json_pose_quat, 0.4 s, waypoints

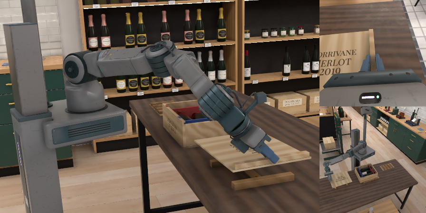R 299 -725 915, 67 -17 -73, -23 -97 1, 15. Base. Camera -412 -1408 1306, 48 84 -25, 86 -50 -5
{"arm": {"position": [0.299, -0.725, 0.915], "rotation": [0.048, 0.923, -0.107, 0.367], "gripper": 0.015}, "base": [0.000, 0.000, 0.000]}

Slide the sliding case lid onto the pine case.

{"arm": {"position": [0.326, -0.665, 0.944], "rotation": [0.034, 0.926, -0.075, 0.370], "gripper": 0.000}}
